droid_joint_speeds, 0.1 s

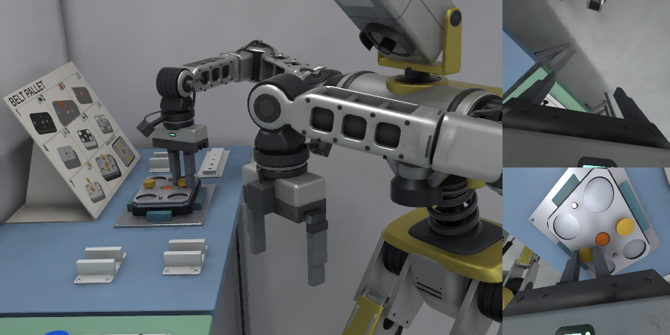R joints 68 105 -63 126 -82 91 0, 273 -424 907, 1 0 -100, 38 -92 0, 24. L joints 105 35 -88 98 -77 99 -115, 437 128 982, 0 0 -100, 0 100 0, 110. Torso joints 323. Base. Camera 919 752 1373, -54 -78 -32, -81 59 -5

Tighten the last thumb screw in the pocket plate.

[-0.07, 0.07, 0.06, 0.04, 0.03, -0.05, 2.01, 0.84, 0.01, 0.00, 0.00, 0.00, 0.01, 0.01, 0.00, 0.00, -0.003, 0.000, 0.000, 0.00]
